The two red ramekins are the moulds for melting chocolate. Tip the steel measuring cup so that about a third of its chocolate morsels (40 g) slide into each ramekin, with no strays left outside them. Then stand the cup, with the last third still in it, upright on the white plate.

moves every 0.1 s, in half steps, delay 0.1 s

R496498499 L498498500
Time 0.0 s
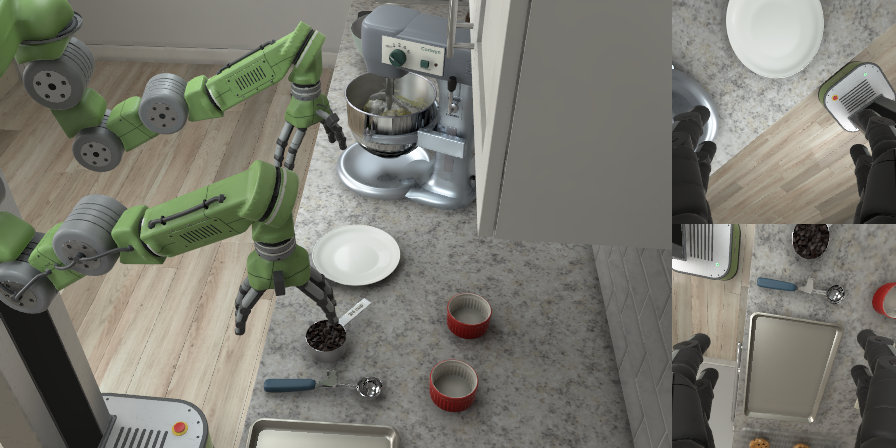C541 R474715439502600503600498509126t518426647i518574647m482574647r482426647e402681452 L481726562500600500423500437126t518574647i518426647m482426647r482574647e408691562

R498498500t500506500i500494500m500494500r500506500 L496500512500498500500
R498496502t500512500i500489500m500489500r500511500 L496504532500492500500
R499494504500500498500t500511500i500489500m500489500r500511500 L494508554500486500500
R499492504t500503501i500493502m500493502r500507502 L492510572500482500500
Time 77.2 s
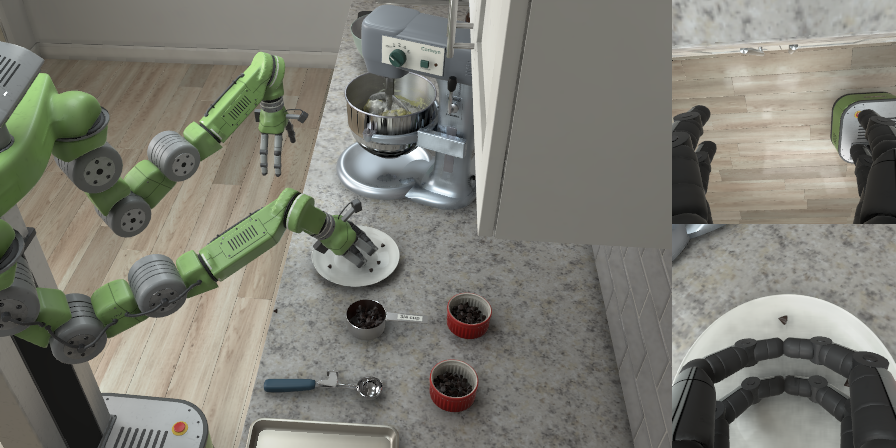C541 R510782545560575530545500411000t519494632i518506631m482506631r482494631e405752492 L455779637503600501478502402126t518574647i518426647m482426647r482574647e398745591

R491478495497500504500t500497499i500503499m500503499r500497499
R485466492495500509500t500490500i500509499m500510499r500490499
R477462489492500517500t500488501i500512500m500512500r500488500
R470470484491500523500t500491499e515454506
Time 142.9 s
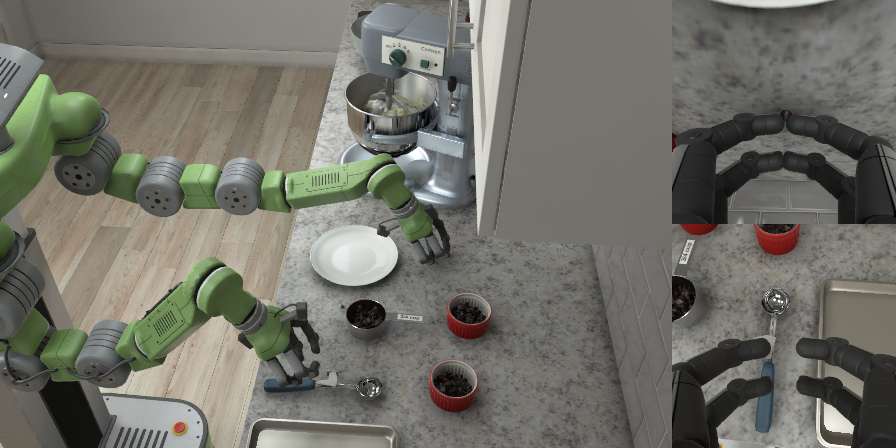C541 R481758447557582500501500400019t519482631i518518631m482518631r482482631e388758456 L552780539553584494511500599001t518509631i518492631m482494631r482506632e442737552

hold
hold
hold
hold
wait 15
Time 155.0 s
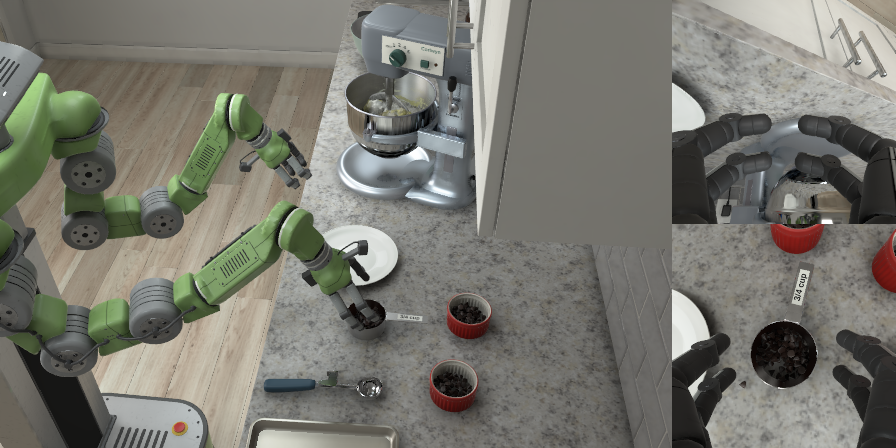C541 R506766492551586506513500401094t518445647i518555647m482555647r482444646e408751475 L473763593555582516472500596020t518518631i518482631m482482631r482518631e390769569

R498518500t500506500i500494500m500493500r500508501
R498536498t500502500i500499500m500499500r500502500
R498552498t500502500i500497500m500497500r500504500e496538497 Le502498500
R496554497t500499500i500501500m500501500r500498500
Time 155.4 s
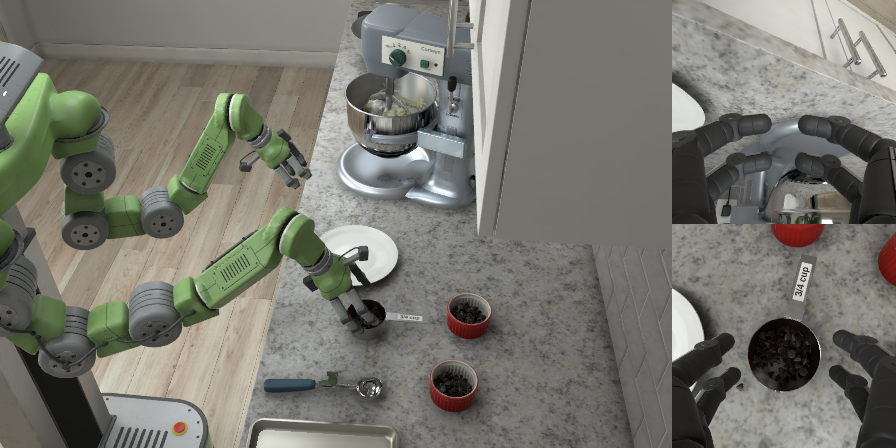C541 R506772492551586506513500401088t518448647i518552647m482552647r482449647e407755475 L473763593555582516472500596020t518518631i518482631m482482631r482518631e390769569

R498540500
R498522500 L498496500500498498500
R498514500
R496508497
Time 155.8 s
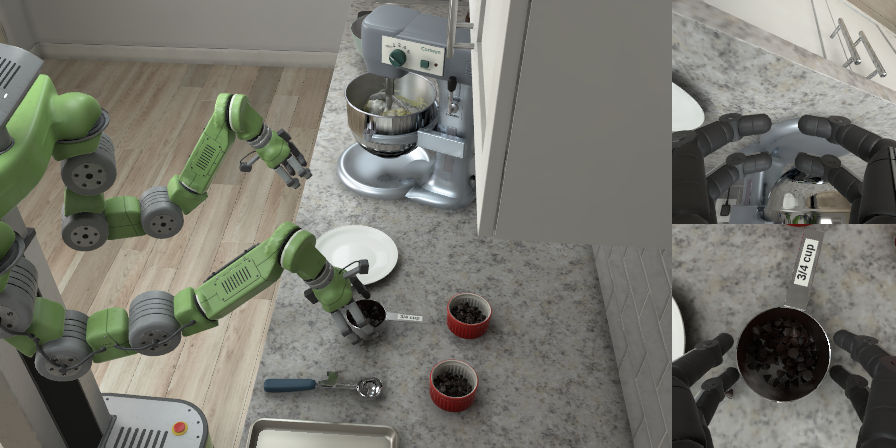C541 R506779492551586506513500401089t518448647i518552647m482552647r482447647e405759475 L473763594555582517471500596020t518518631i518482631m482482631r482518631e390769569

hold
hold
hold
Rt500506500i500496500m500496500r500504500
hold
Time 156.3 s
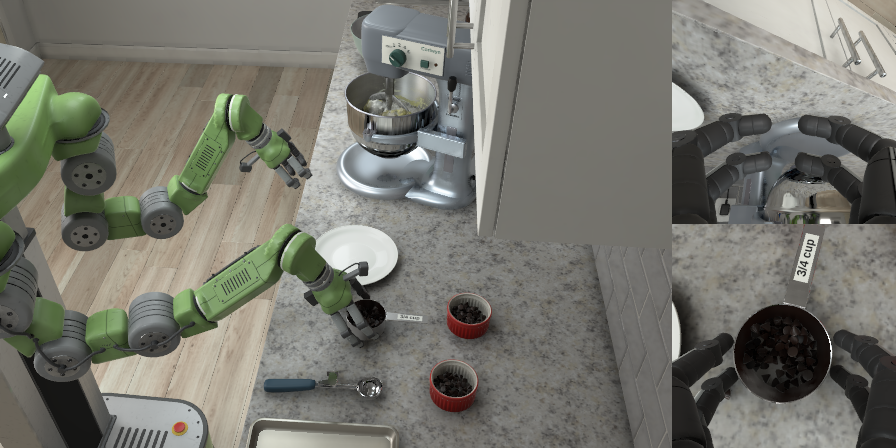C541 R506779492551586506513500401087t518449647i518552647m482552647r482448647e405760474 L473763594555582517472500596020t518518631i518482631m482482631r482518631e390769569

Rm500496500r500504500
Ri500496500m500496500r500505500
Ri500496500m500496500
Rt500502500i500496500m500496500r500505500
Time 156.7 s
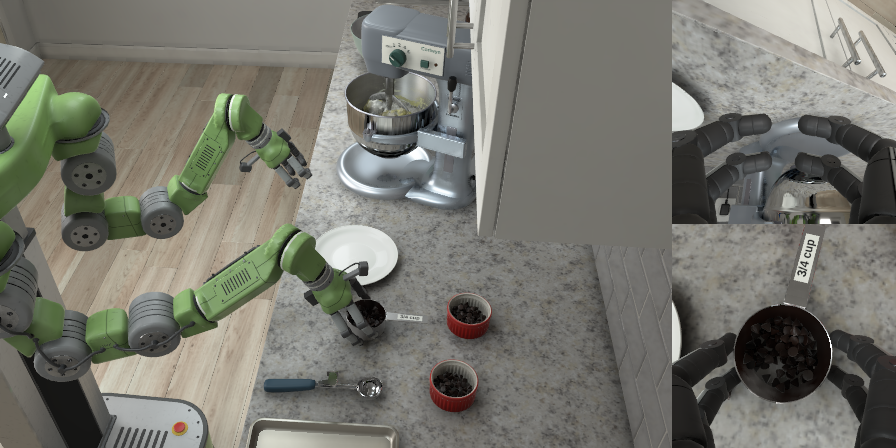C541 R506779492551586506513500401078t518453647i518547647m482547647r482454647e405760474 L473763594555582517472500596020t518518631i518482631m482482631r482518631e390769569

Rt500503500i500496500m500495500r500505500
Rt500498500i500496500m500495500r500505500
Rt500498500i500501500m500495500r500505500
R498498500m500495500r500505500
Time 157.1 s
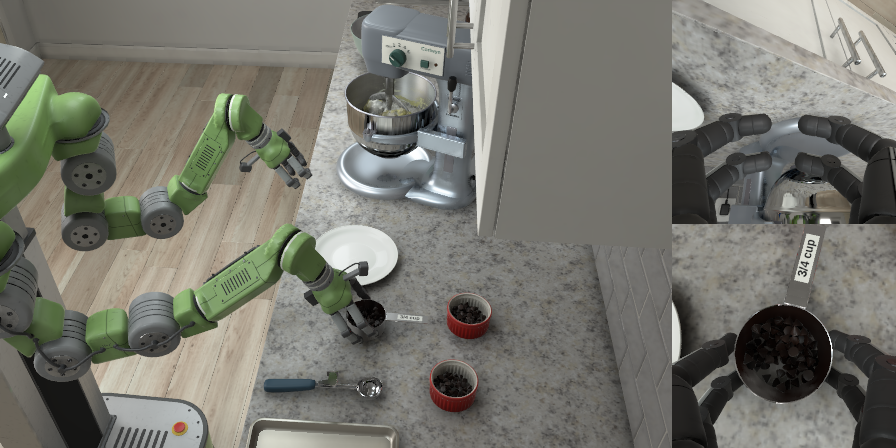C541 R506779492551586506513500401077t518452647i518545647m482541647r482459647e405760474 L473763594555582517472500596020t518518631i518482631m482482631r482518631e390769569

Rm500495500r500500499
Rt500503500i500498500m500498500r500502500
Rt500507500i500491499m500492499r500508499
Rt500511500i500485499m500486498r500515499
Rt500512499i500484498m500483497r500516497
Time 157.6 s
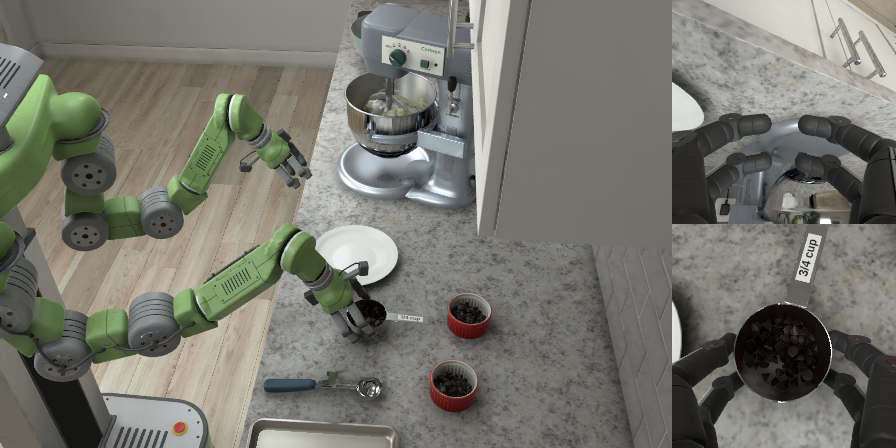C541 R506779492551586506513500401074t518454647i518544647m482539647r482461646e405760475 L473763594555582517472500596020t518518631i518482631m482482631r482518631e390769569

hold
Rr500514498
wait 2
R496492499
R496486499
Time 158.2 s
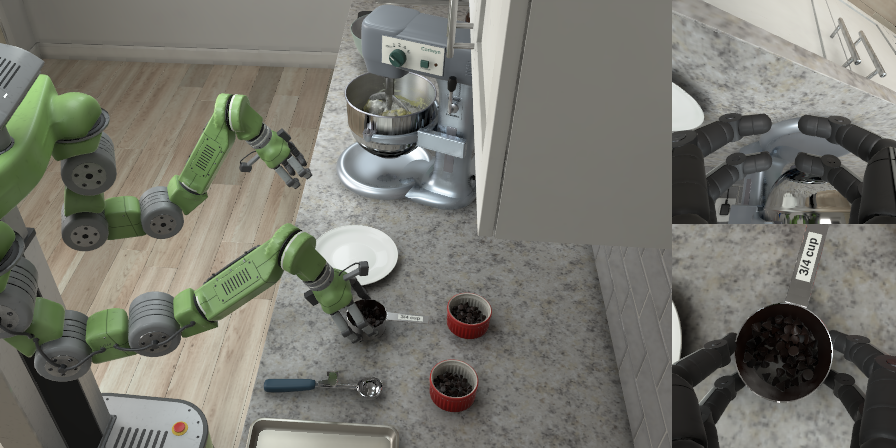C541 R506779492551586506513500401073t518455646i518544647m482538647r482462646e405759475 L473763594555582517472500596020t518518631i518482631m482482631r482518631e390769569

R497476506502498500500
R496468516
R494460531500494500500
R491458549500492500500
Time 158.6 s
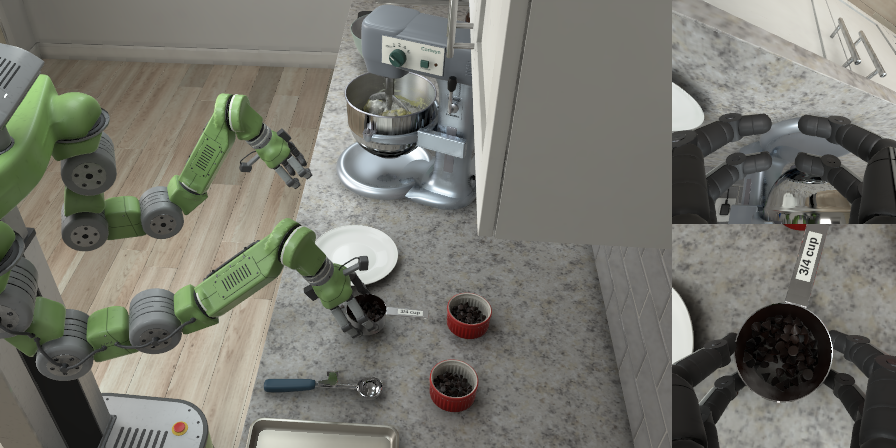C541 R505775494551586507514500401073t518455646i518544647m482538647r482462646e407756476 L473763594555582517472500596020t518518631i518482631m482482631r482518631e390769569

R491460565500490500500
R489466575500488500500
R489476581500486500500
R488484583500486498500
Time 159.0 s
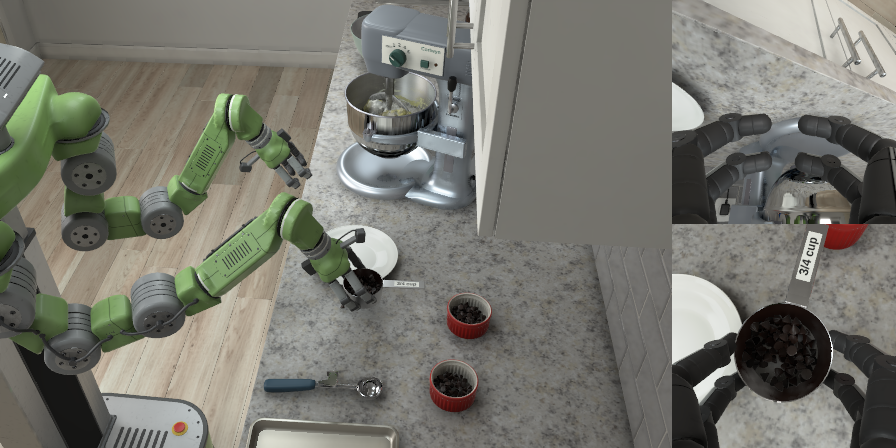C541 R504768509550586511522500402073t518455646i518544647m482538647r482462646e408750482 L473763594555582517471500596020t518518631i518482631m482482631r482518631e390769569

R488492583500488498500
R488498583500488498500
R488506583500486500500
R489516579500486500500
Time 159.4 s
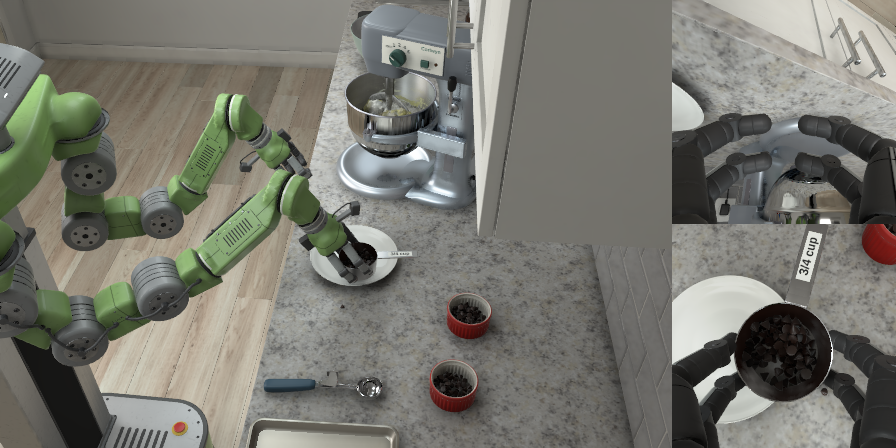C541 R502767526549586515530499405073t518455646i518544647m482538647r482462646e408748490 L473763594555582517471500596020t518518631i518482631m482482631r482518631e390769569

R491520565502490498500
R491522549502492498500
R494518531
R495512518500496500500
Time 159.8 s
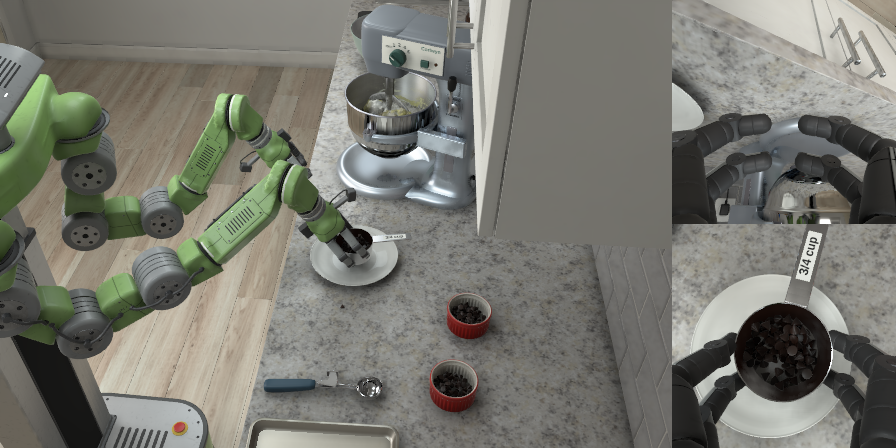C541 R500771539548586519537500407073t518455646i518544647m482538647r482462646e407748495 L473763594555582517472500596020t518518631i518482631m482482631r482518631e390769569

R497506508
hold
hold
R496496497
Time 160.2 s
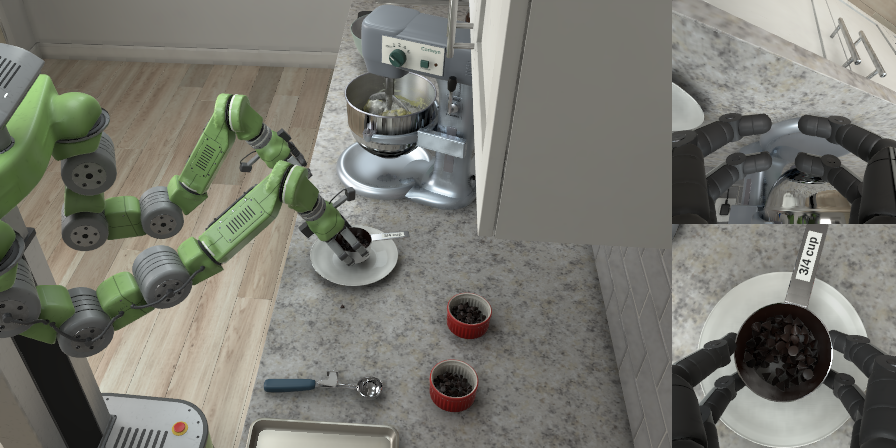C541 R500773541548586519538499408073t518455646i518544647m482538647r482462646e407748495 L473763594555582517472500596020t518518631i518482631m482482631r482518631e390769569

hold
hold
R498504500
R498512500
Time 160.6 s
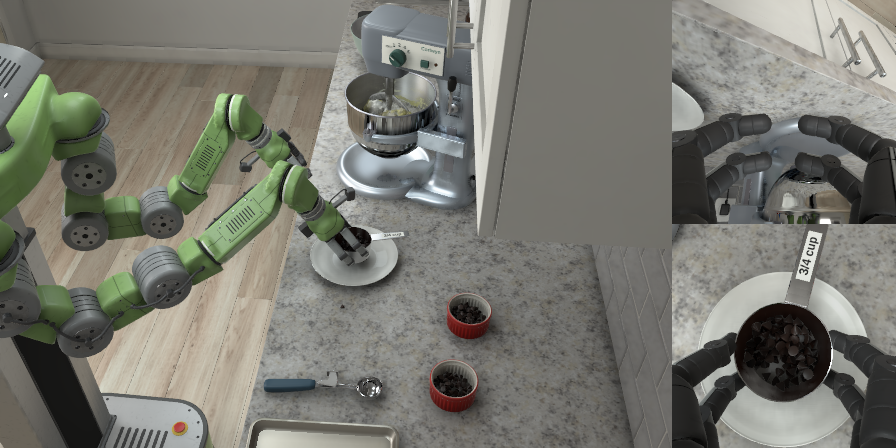C541 R500773541548586519538500408073t518455646i518544647m482538647r482462646e407749495 L473763594555582517472500596020t518518631i518482631m482482631r482518631e390769569

R498516498
R498516498
R500512498
R498508498
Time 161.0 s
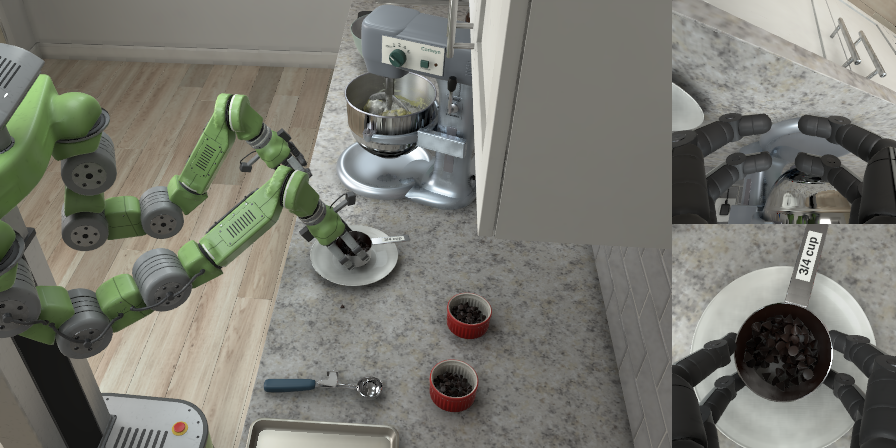C541 R501777541548586519538500408073t518455646i518544647m482538647r482462646e407751495 L473763594555582517472500596020t518518631i518482631m482482631r482518631e390769569

R498502498
hold
R498498500
hold
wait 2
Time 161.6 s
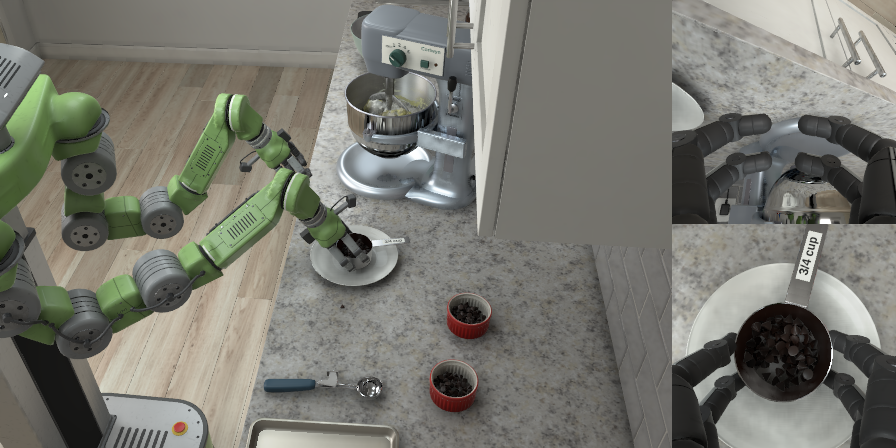C541 R501778541548586519538500408073t518455646i518544647m482538647r482462646e407751495 L473763594555582517472500596020t518518631i518482631m482482631r482518631e390769569

R496498497t500505500i500492500m500492499r500507499
Rt500499500i500500501m500499500r500501500
Ri500501500m500501500r500499500
Rt500499500i500501500m500501500r500498500
Rt500498500i500502500m500502500r500498500
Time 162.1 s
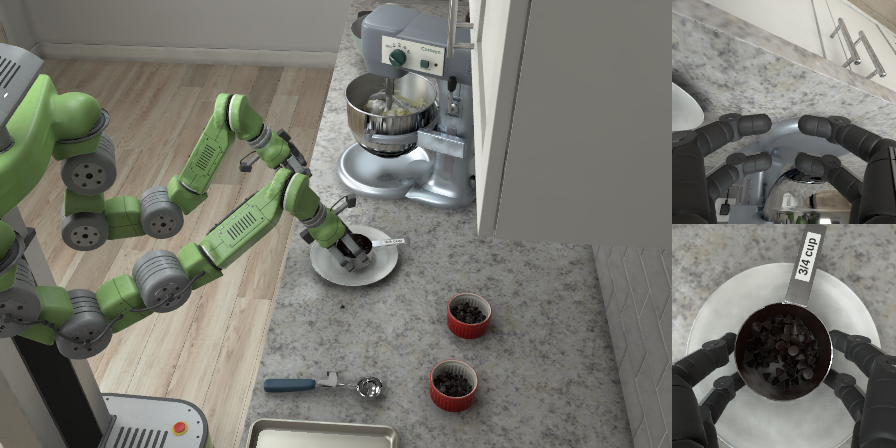C541 R501778541548586519538500408077t519453646i518546647m482540647r482460646e407751495 L473763594555582517472500596020t518518631i518482631m482482631r482518631e390769569

Rt500497500i500502500m500503500r500497500
Rt500492500i500508500m500513500r500488500
Rm500513500r500487500
Rt500497500
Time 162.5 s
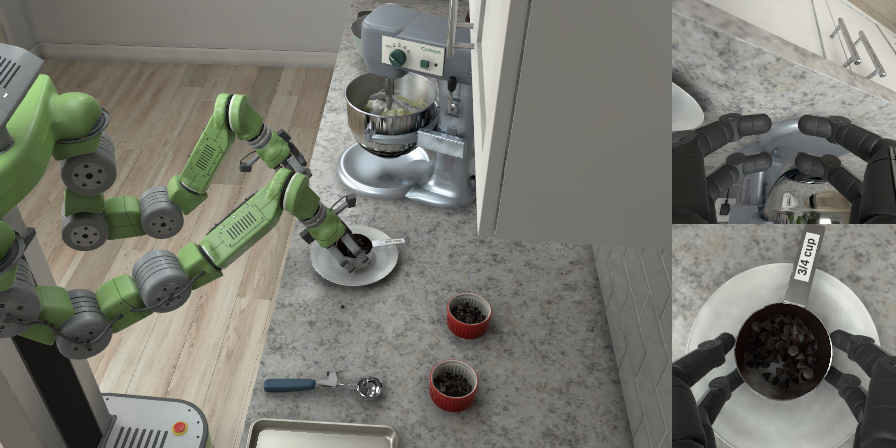C541 R501778541548586519538500408090t519446647i518552647m482550647r482451647e407751495 L473763594555582517472500596020t518518631i518482631m482482631r482518631e390769569

Rr500495500
hold
hold
hold
hold
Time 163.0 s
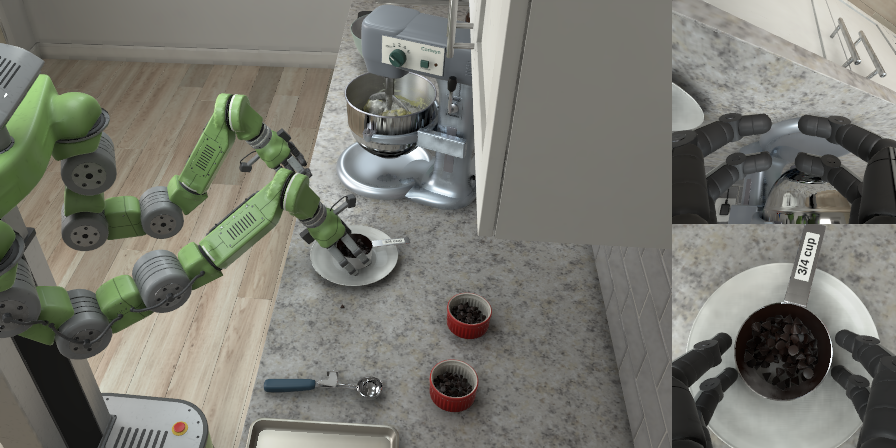C541 R501778541548586519538500408092t519446646i518554647m482554647r482446647e407751495 L473763594555582517472500596020t518518631i518482631m482482631r482518631e390769569

hold
hold
R498486498
R498470498
R497446493
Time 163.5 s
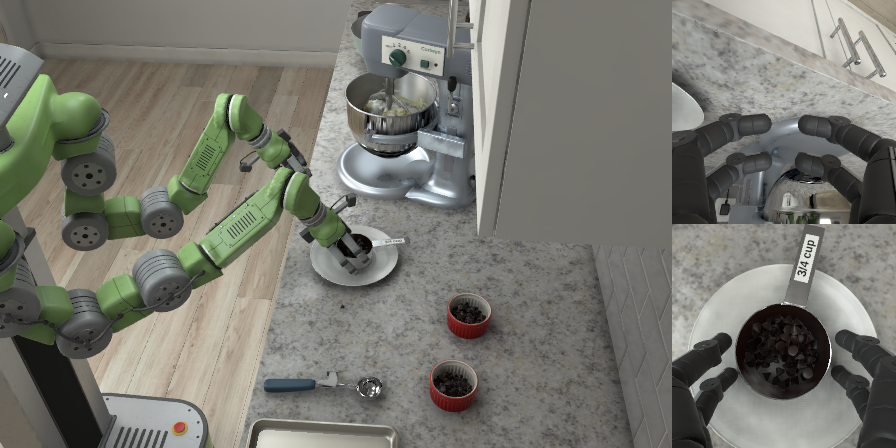C541 R501775541548586519538500408092t519446646i518554647m482554647r482446647e407750495 L473763594555582517472500596020t518518631i518482631m482482631r482518631e390769569

R494432487500502500500
R489424464500506500500
R483428437500508498500 L497498495500502500500
R478444414500510498500 L498498486500504502500
